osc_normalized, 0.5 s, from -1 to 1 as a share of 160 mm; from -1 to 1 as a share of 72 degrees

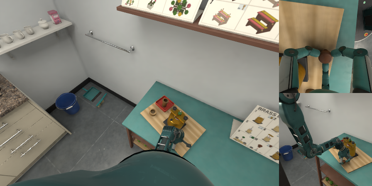R 434 -100 22, 0 0 -100, -59 81 0, 33, tips 0 -25 135, 21 12 135, -21 12 135. Base. Camera 100 27 918, 58 22 -78, 35 -93 0

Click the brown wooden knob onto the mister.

[-0.001, 0.000, 0.007, 0.000, 0.000, 0.000, 0.83, 0.000, 0.106, -0.076, -0.157, -0.090, -0.132, 0.158, -0.091, -0.132, 0.000, 0.000, 0.000]
